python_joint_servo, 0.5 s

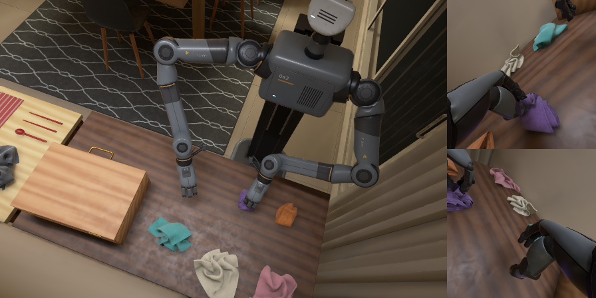R joints 57 86 -106 110 -3 -8 86, 496 -283 905, 2 1 -100, 87 50 2, 52, tips 17 13 124, 27 81 125, 6 81 125, -16 81 121. L joints 48 35 -99 106 -4 -71 106, 450 -23 856, 12 -2 -99, -98 13 -12, 1, tips 16 -38 124, 24 -55 125, 6 -56 125, -13 -55 121. Torso joints 772. Base. Camera 861 -95 2074, -45 -9 -89, -34 94 8
right.servo_j([0.999, 1.510, -1.851, 1.916, -0.049, -0.139, 1.502])
right.gripper.move(0.052)
right.move_thumb(0.017, 0.013, 0.124)
right.move_index(0.027, 0.081, 0.125)
right.move_middle(0.006, 0.081, 0.125)
right.move_ring(-0.016, 0.081, 0.121)
left.servo_j([0.835, 0.608, -1.724, 1.855, -0.064, -1.244, 1.846])
left.gripper.move(0.001)
left.move_thumb(0.016, -0.038, 0.124)
left.move_index(0.024, -0.055, 0.125)
left.move_middle(0.006, -0.056, 0.125)
left.move_ring(-0.013, -0.055, 0.121)
torso.move(0.772)
base.move(0.000, 0.000, 0.000)

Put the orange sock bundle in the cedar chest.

right.servo_j([0.998, 1.510, -1.850, 1.915, -0.049, -0.139, 1.502])
left.servo_j([0.853, 0.622, -1.707, 1.903, 0.065, -1.252, 1.796])
left.gripper.move(0.017)
left.move_thumb(0.017, -0.028, 0.124)
left.move_index(0.025, -0.065, 0.124)
left.move_middle(0.006, -0.065, 0.124)
left.move_ring(-0.015, -0.065, 0.121)
